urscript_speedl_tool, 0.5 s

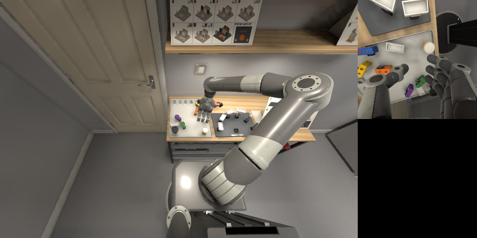R 185 745 509, -3 99 -14, -27 -14 -95, 43, tips 0 -34 176, 30 32 178, 0 32 178, -30 32 178. Base. Camera 896, 0 84 55, 100 0 0

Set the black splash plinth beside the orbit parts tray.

speedl(in_tool([-0.230, 0.134, 0.042, 0.00, 0.00, 0.00]), a=5)
rq_move(182)
set_thumb([0.000, 0.000, 0.000])
set_index([0.000, 0.000, 0.000])
set_middle([0.000, 0.000, 0.000])
set_ring([0.000, 0.000, 0.000])
set_base([0.000, 0.000, 0.000])
